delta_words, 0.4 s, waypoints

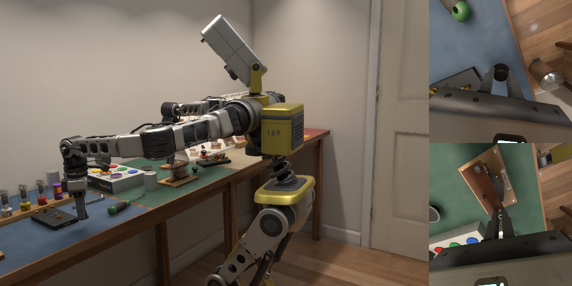R -196 399 1510, -6 100 -5, 66 1 -76, 9. L -426 446 1105, 0 100 0, 26 0 -97, 27. Base. Camera 501, -1 21 98, 100 4 0

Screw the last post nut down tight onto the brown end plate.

R right 1 down 8 away 2 tipnear 3 tipleft 4 close 9 L right 0 close 15 B500500500
